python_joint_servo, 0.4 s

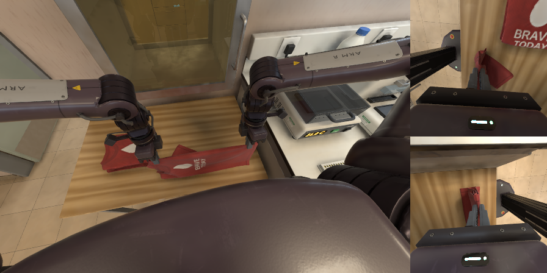R joints 122 56 -130 130 -77 15 71, 321 -253 157, -20 -6 -98, -98 8 20, 4. L joints 112 31 -117 120 -70 20 81, 350 110 158, -19 2 -98, 98 -8 -19, 5. Torso joints 687. Base. Camera 121 -18 643, 50 -13 -86, -26 -97 0
right.servo_j([2.134, 0.985, -2.265, 2.265, -1.350, 0.261, 1.240])
right.gripper.move(0.004)
left.servo_j([1.958, 0.547, -2.034, 2.095, -1.219, 0.348, 1.415])
left.gripper.move(0.005)
torso.move(0.687)
base.move(0.000, 0.000, 0.000)

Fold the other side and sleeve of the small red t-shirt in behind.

right.servo_j([2.096, 0.943, -2.265, 2.174, -1.335, 0.278, 1.190])
right.gripper.move(0.007)
left.servo_j([1.935, 0.517, -2.050, 2.000, -1.219, 0.373, 1.349])
left.gripper.move(0.006)
